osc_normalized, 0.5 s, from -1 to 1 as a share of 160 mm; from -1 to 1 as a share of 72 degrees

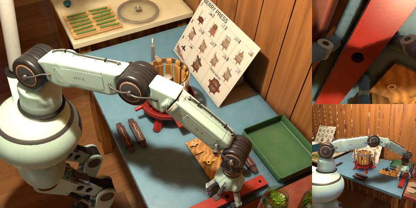R 411 -532 15, 0 0 -100, 0 100 0, 71, tips 0 -43 147, 38 22 147, -38 22 146. Base. Camera -53 -998 1136, 28 62 -73, 91 -42 -1

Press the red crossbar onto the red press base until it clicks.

[0.000, 0.003, 0.002, 0.000, 0.000, 0.000, 0.14, 0.000, 0.032, 0.000, -0.025, -0.013, 0.000, 0.026, -0.013, 0.000, 0.000, 0.000, 0.000]
